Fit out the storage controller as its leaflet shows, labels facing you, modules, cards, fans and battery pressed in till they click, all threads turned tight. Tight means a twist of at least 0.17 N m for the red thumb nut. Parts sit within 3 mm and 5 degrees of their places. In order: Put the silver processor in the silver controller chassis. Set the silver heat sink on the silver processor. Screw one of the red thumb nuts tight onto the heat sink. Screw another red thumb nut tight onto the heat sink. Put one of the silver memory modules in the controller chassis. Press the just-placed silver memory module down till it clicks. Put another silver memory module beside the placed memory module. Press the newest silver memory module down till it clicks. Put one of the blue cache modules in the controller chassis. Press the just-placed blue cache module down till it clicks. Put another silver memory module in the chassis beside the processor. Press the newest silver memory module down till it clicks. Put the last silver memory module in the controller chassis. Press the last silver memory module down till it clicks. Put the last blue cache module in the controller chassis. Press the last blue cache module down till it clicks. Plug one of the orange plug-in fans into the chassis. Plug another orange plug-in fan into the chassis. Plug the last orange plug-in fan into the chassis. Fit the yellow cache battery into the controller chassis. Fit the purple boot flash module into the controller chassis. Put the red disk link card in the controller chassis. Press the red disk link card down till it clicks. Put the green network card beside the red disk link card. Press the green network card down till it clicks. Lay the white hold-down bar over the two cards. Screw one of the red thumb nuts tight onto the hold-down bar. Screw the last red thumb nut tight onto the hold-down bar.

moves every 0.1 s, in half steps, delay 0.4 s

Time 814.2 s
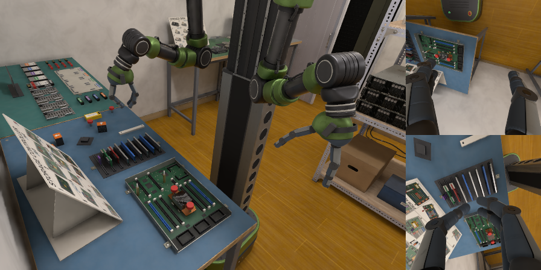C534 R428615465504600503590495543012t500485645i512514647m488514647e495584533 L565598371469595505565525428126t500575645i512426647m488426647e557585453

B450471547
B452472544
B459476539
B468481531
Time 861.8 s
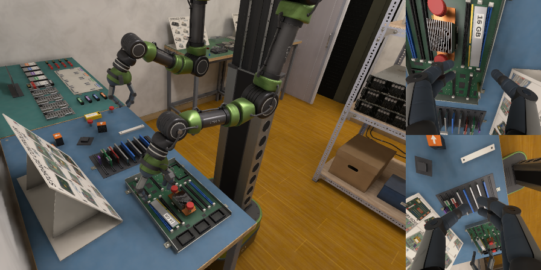C534 R422621478504600502591495541014t500484645i512515647m488515647e494596540 L466653391501600501426502433063t500540646i512459647m488460647e552595448

Lt500492498i500506499m500506499
L502500501t500481493i500516495m500516495
L502504501t500495499i500505499m500504499
L503506499503502499500t500506502i500498501m500497501
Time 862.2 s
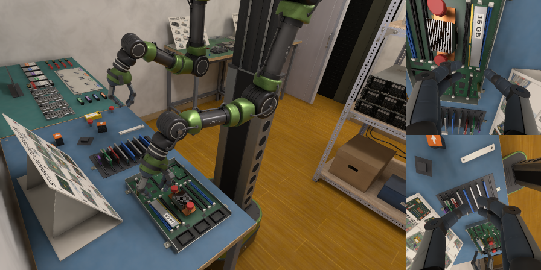C534 R422621478504600502591495541014t500484645i512515647m488515647e494596540 L466653391501600501426502433037t500527645i512472647m488473647e552595448

L503508499i500492503
L502510501
L502510501500500500500
L502512501
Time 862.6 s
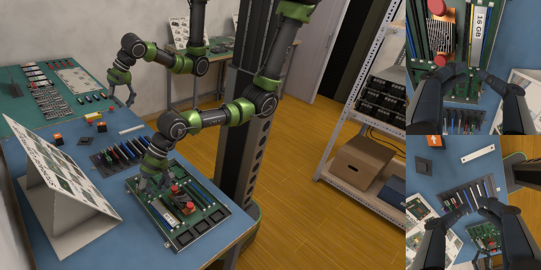C534 R422621478504600502591495541014t500484645i512515647m488515647e494596540 L466654391501600501426502433013t500513641i512483644m488484644e552595448

L502512501
L502512501
L502510501
L502510501
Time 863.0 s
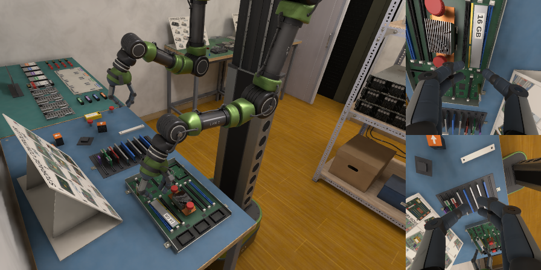C534 R422621478504600502591495541014t500484645i512515647m488515647e494596540 L466655391502600502426503433032t500525645i512476647m488476646e552595448

L502510501
L502512501
L502512501
L502512501
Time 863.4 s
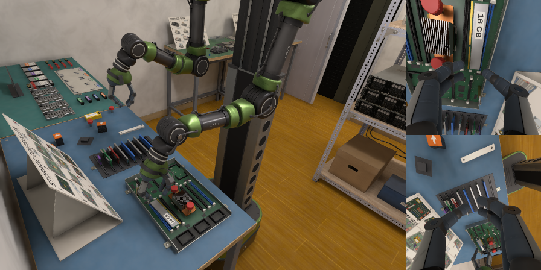C534 R422621478504600502591495541014t500484645i512515647m488515647e494596540 L466657391502600502426503433033t500525645i512475647m488476646e551594448

L502512501
L502514501
L502514501
L502516501
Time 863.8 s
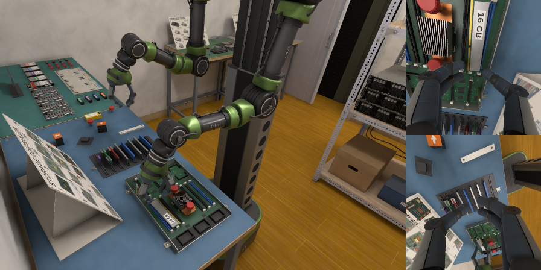C534 R422621478504600502591495541014t500484645i512515647m488515647e494596540 L466659391502600502426503433033t500525645i512475647m488476646e551594448

L502518501
L502520501
L502520501
L502518501
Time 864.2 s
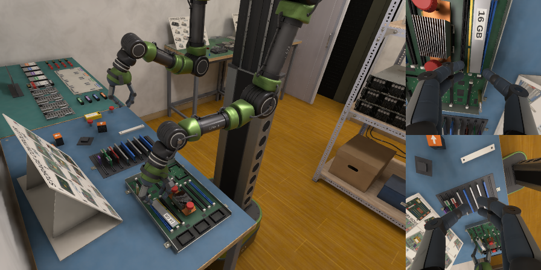C534 R422621478504600502591495541014t500484645i512515647m488515647e494596540 L466662391502600502426503433033t500525645i512475647m488476646e551594448

L502516501
L502514501
L502512501
hold
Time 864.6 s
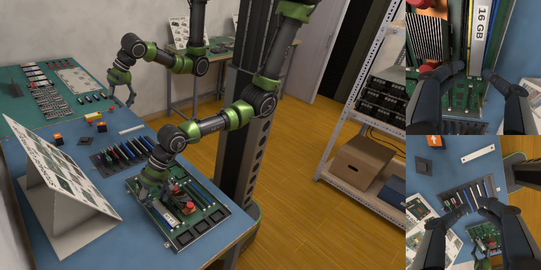C534 R422621478504600502591495541014t500484645i512515647m488515647e494596540 L466665391502600502426503433033t500525645i512475647m488476646e551594448

L502508501
hold
hold
hold
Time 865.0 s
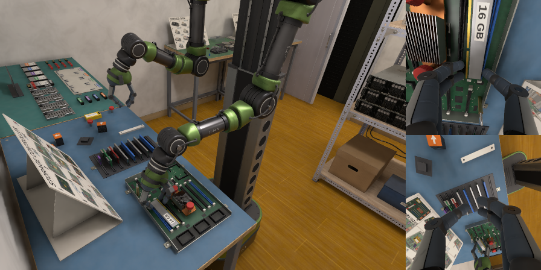C534 R422621478504600502591495541014t500484645i512515647m488515647e494596540 L466667391502600502426503433033t500525645i512475646m488476646e550594447

hold
Li500498501
Lt500496500i500503501m500503501
Lt500495500i500504500m500504500
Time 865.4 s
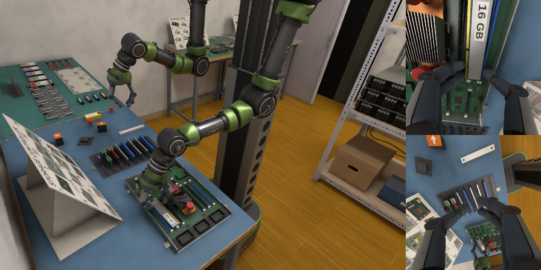C534 R422621478504600502591495541014t500484645i512515647m488515647e493596540 L466668391502600502426503433032t500525645i512477646m488476646e550594447

Lm500504500
Lt500501500i500499500m500502500
Lt500496499i500502500m500503500
Lt500494498i500504499m500504499
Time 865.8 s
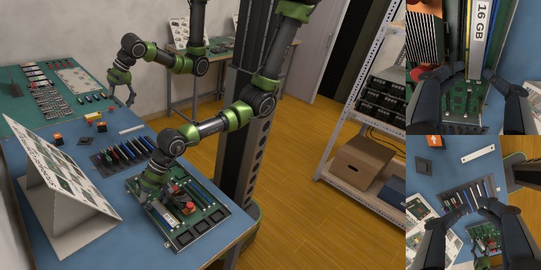C534 R422621478504600502591495541014t500484645i512515647m488515647e494596540 L466668391502600502426503433031t500525645i512477646m488477646e550594447

hold
hold
L503500502
L502498501m500504499
L502496501
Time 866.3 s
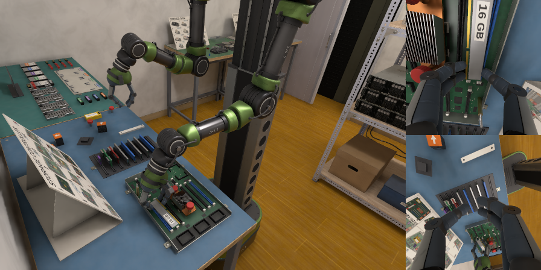C534 R422621478505600502591495541014t500484645i512515647m488515647e494596540 L466668391502600502426503433027t500523645i512479646m488479647e550594447

L502494501
L502492501
L503492502t500494499i500505499m500505499
L503490502t500496499i500503499m500503499
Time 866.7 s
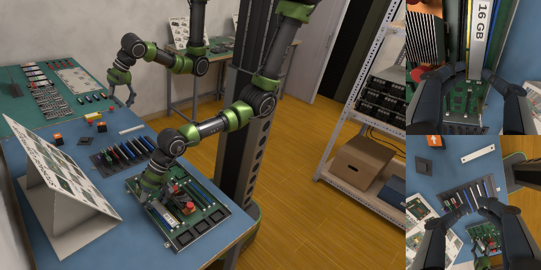C534 R422621478504600502591495541014t500484645i512515647m488515647e494596540 L466668391502600502426503433026t500522645i512479646m488479647e550594447

L502486501t500496499i500504499m500504499
L502480501t500495499i500505499m500505499
L502478501t500494498i500506499m500506498
L502482501t500493498m500508497
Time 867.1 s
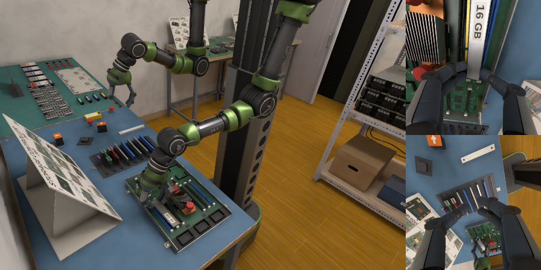C534 R422621478504600502591495541014t500484645i512515647m488515647e494596540 L466667391502600502426503433021t500520644i512481646m488481646e550594447

Lt500493498i500504499m500510497
hold
hold
Li500504499
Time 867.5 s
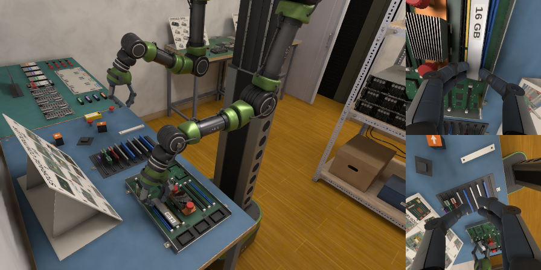C534 R422621478505600502591495541014t500484645i512515647m488515647e494596540 L466664391502600502426503433018t500518644i512485645m488480647e551594448

hold
L498498503
L493498507
L488498516
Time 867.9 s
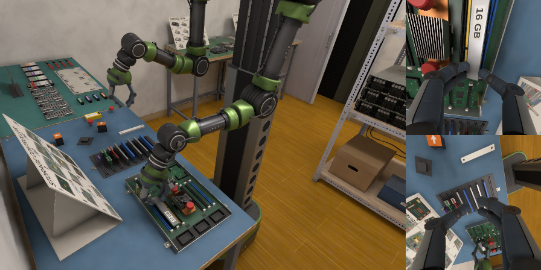C534 R422621478505600502591495541014t500484645i512515647m488515647e494596540 L466663391502600502426503433017t500517644i512485645m488480647e551594448

L482500522
L476500527
L474502531
L474502531
